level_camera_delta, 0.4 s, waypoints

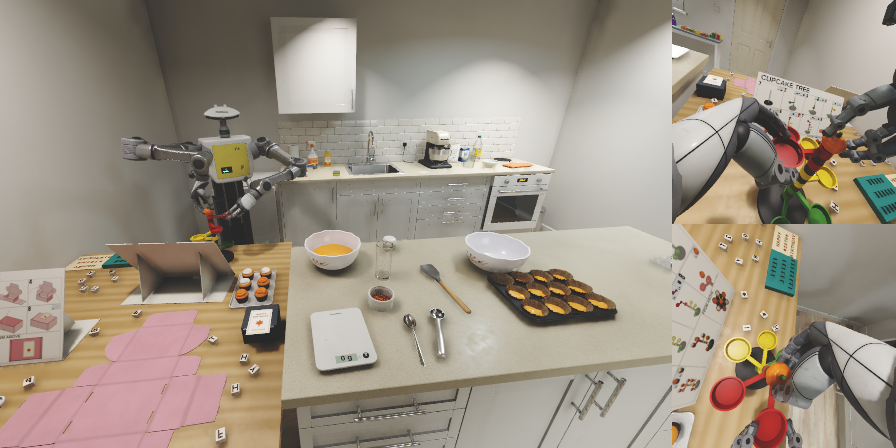R -638 496 1288, 42 89 -15, -84 45 29, 31, tips 15 26 134, 25 75 135, 6 73 135, -11 44 64. L -546 527 1298, -81 57 -14, -16 1 99, 48, tips 13 -17 134, 26 -79 135, 7 -83 135, -11 -47 60. Base. Camera 779, 0 41 91, 100 1 0

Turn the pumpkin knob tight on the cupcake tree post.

R502505502500585501485t503535487i498481494m500485494r500502496 L499500500501500500486t498488499i498502500m500509498r500501500 B500500500
